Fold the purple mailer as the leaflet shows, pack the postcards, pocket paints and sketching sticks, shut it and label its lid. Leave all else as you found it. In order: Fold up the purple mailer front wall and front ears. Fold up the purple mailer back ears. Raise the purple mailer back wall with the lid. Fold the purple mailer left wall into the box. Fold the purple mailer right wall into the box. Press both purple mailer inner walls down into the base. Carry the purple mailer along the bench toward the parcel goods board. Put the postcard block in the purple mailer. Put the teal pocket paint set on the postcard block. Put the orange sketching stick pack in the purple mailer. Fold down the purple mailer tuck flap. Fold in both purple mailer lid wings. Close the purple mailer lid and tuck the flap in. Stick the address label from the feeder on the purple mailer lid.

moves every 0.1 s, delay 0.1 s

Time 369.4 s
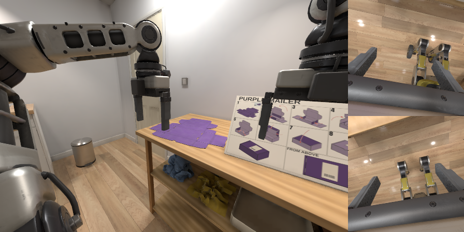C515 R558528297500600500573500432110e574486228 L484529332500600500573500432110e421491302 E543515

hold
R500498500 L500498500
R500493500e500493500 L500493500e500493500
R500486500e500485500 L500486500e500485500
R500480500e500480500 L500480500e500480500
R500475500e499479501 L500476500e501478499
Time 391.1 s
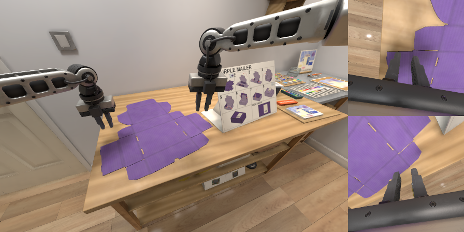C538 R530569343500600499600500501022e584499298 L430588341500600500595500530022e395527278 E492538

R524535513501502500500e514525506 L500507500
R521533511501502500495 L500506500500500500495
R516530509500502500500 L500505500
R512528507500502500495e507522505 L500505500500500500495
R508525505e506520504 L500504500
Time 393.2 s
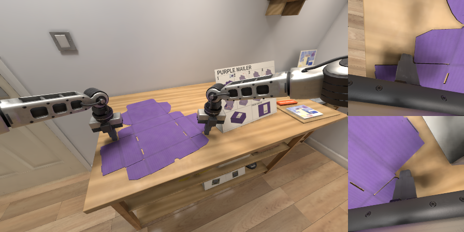C538 R540607349500600500600500496000e588522304 L432607341500600500595500530000e397535281 E492538

R502501471e517502491 L505501509
R502501466 L505501511
R501501462 L506501511
R500501460 L507501512
R498501462e515503490 L508501512
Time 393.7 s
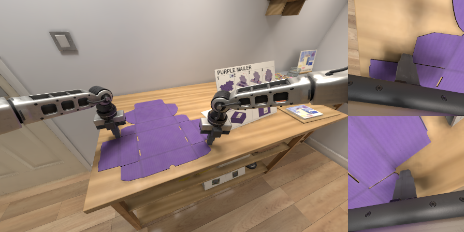C538 R541607331500600500600500496000e598521299 L435607346500600500595500530000e402536284 E492538

R497501465e513507492 L508501511
R497501470 L508501510
R497500476 L507499508
R499494485 L503494505
R500488495500500500517 L501487501501498500513
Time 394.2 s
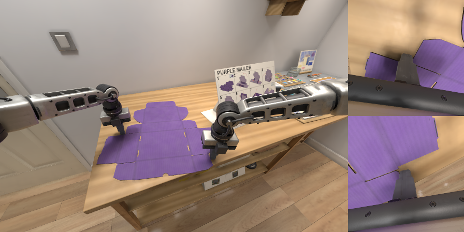C538 R539606316500600500600500496000e602523295 L438606351500600500595500530000e406536287 E492538

R493485506501499500500 L508485487501487500500
R485487514502498500527 L519487472501476500514
R481490519502497500500 L524492464501471499500e485486489
R480493520502497500517 L525494463501469499513e488488491
R479496520502497500500 L526496462500469499500
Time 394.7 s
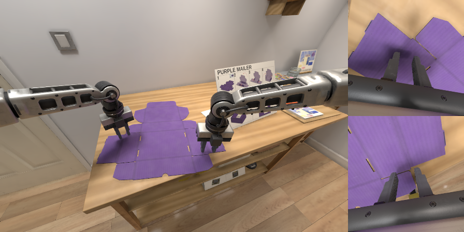C538 R531600324500600503600500500050e596520299 L449600335500600503572498570039e400531283 E492538

R478497520503497500516 L526498462500469499513
R479500520503497500500 L525501462500469499500
R479500520503497500517 L526501463500470499513
R479501520502497500500 L526502463501470499500
R479502520502497500517 L526502463501469499513
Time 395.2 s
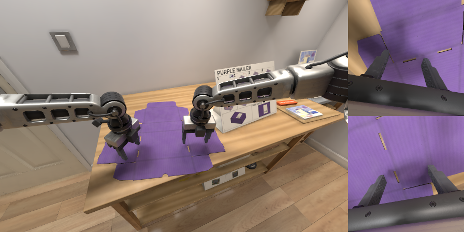C538 R521600334500600507600499505083e584520306 L461600317500600504530496595065e399529282 E492538

R479503520503497501500 L526503463500469499500e510497507
R481504519503498501500e480502507 L525504465500471499500
R489511511 L516503478500482499500
R496517504 L505501492500493500500
R500518500
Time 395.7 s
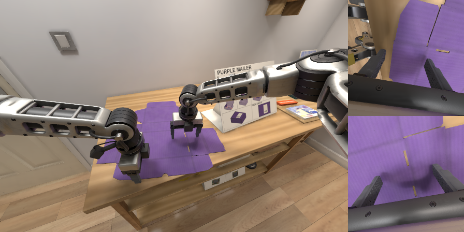C538 R513605341499599510600500508100e575523310 L471601303499600505491495599078e403528285 E492538

R500513500
R500508500
hold
hold
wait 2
L499501502
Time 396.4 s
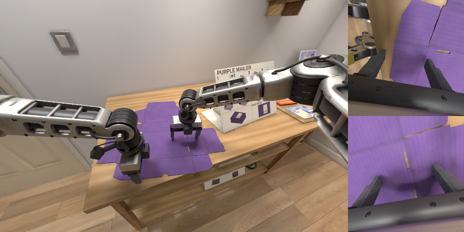C538 R513606341499599511600500508100e575524310 L471601303499600505491495599078e403528285 E492538

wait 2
L500500501
hold
L500501501
R500510500 L502507504499499499500
R500512500 L503514506
L501514505500499500500
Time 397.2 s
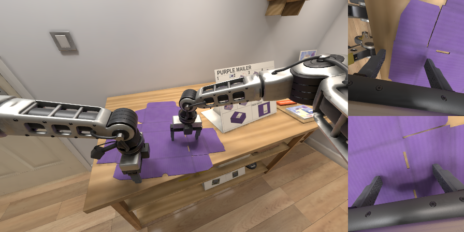C538 R513606342499599511600500508100e575524310 L471603304500600504490496599078e403530286 E492538

L500510504
L500505506
L499502508
L499503509499500500500
L499504507499500500495
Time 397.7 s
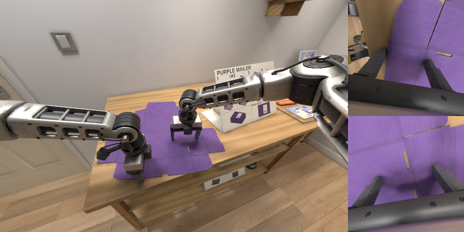C538 R513606342499599511600500508100e575524311 L471606306500600503490497599078e404532287 E492538

L500506505498500499500
L500508505497499499500
L500508505493499499500
L500506505487499498507
L499505505484499498500
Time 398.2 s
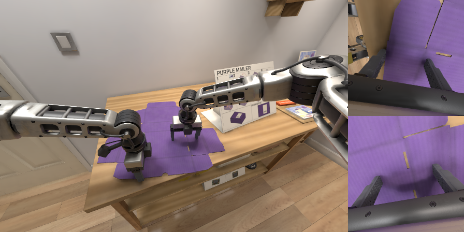C538 R513606342499599511600500508100e575524311 L471606307500600497490503599076e405533288 E492538

L499504506483499498500
L499503506480499498500
L499502507478499497500
L499502508477499497500
L499501507481499498500
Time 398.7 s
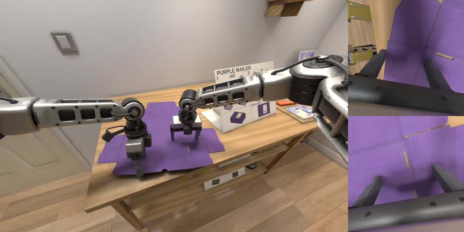C538 R513606342499599511600500508100e575524311 L471602308504594465491535593075e410536291 E492538

L500498502501499500500
L500495495522499503500
L500498491532500504500
L501505491533500503500
L501509496529500502500
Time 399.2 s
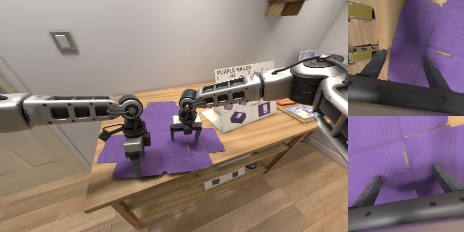C538 R513606342499599511600500508100e575524310 L471601305501599488489512599074e404530287 E492538

L500508503524500502500e498492498
L500505507516500502500
L500500509508500501500
L499494509
L499490507
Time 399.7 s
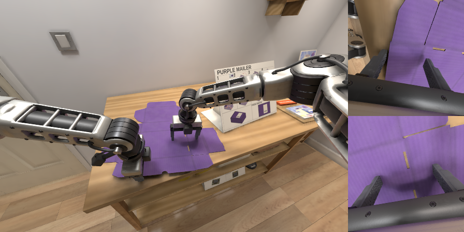C538 R513606342499599511600500508100e575524310 L471602306498598520490480597074e404527286 E492538

L499492506
hold
L499500503501500500500
L499500503
hold
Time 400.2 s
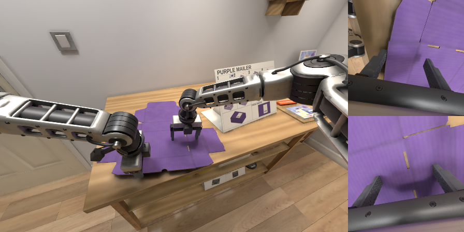C538 R513606342499599511600500508100e575524310 L471600307498598521490479597074e403526286 E492538

L499499504
L499492508
L498484513
L498482520
L498484526
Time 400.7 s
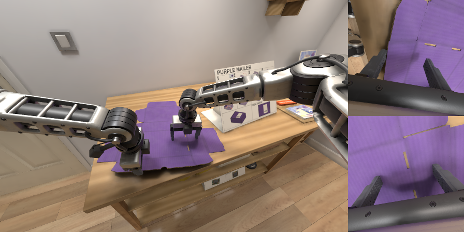C538 R513606342499599511600500507100e575524310 L470595310498598520490480597074e403523285 E492538

L497487532500499500500
R501513498 L496492534499499500500
L496498536497500499500
L496503536496500499500
L496509535497500500500
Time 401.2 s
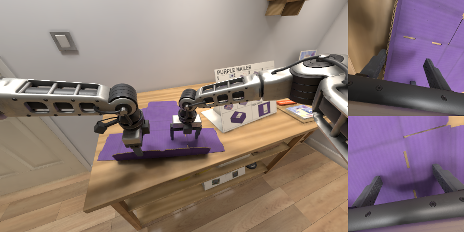C538 R513606342499599511600500507100e575524310 L469591325499599516490484598074e406524287 E492538

L496516533498500500500
L497523528e510511507
L497527522e509512506
L497524516
L497524515
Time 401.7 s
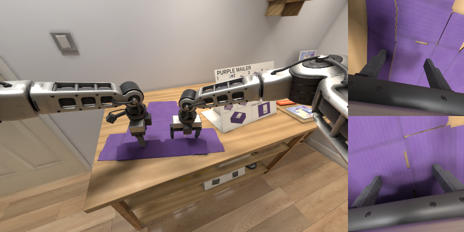C538 R513606343499599512600500507100e575525311 L468597338500599512490488599075e411528291 E492538

L497522513
R501513498498498499500
hold
L497515509504498501484
L497502500498494500500
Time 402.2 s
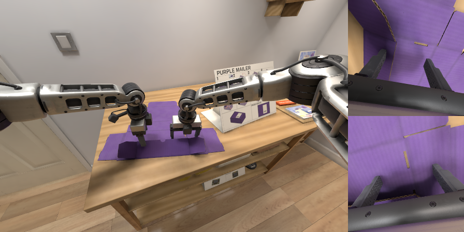C538 R513606343499599512600500507100e575524311 L468599339500600509490491599075e412530292 E492538

L498484486492488499465
L497469469493479499500
L496465454497471499496
L491474447500467500500
L488487445500466500510e471482476
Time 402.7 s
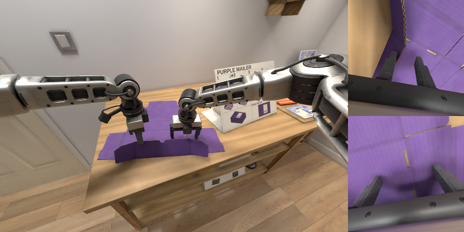C538 R513606342499599511600500507100e575524310 L466588323500600500456500590036e403522285 E492538

L488497445499469500500e472489476
L489502447499474500500e477496479
L493503465499484500500
L498502486
hold
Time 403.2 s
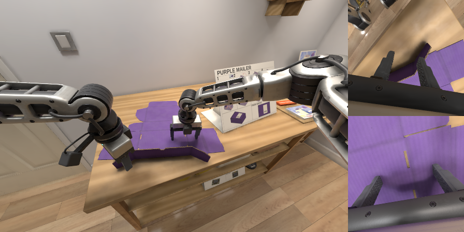C538 R513606342499599512600500507100e575524311 L461587299501600501422500563046e393520276 E492538

hold
hold
hold
L496503499500502500500
L493508496500503501514
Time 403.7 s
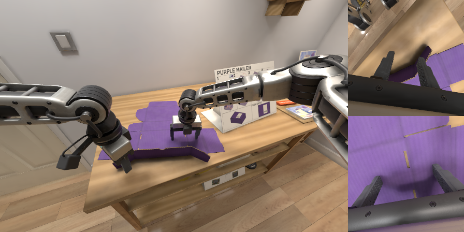C538 R513606342499599511600500507100e575524310 L460587298500600500423500564046e393520276 E492538

L496522494
L501535494499501500513
L503538498
L501533504500500500508
L499521520
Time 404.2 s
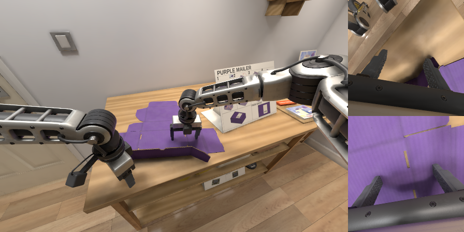C538 R513606342499599511600500507100e575524310 L460602296500600500424500565080e393528278 E492538

L497509536500500500506e509502508
L500503541e511499510
L505501538500500500504e514499512
L514501532500501500500
L521500527500503500490
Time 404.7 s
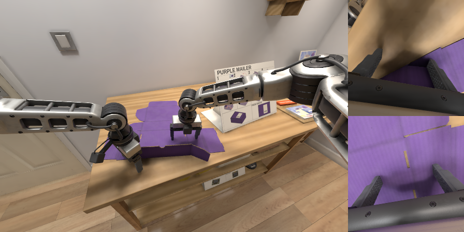C538 R513605342499599511600500507100e575524310 L462604315500600499425500566090e401528284 E492538

L524500518500509500500
L523500510500516499470
L519499503500523499500
L515498500500528500476
L512497498500531500500
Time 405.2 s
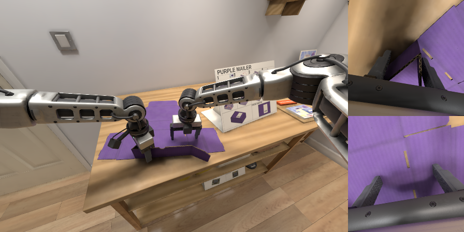C538 R513605342499599511600500507100e575524310 L473603319500600499450500587035e410529290 E492538

L509497498500530500490
L504498498500527500484
L501498501500523500484
L500499502499514499500
L500499502499505499529
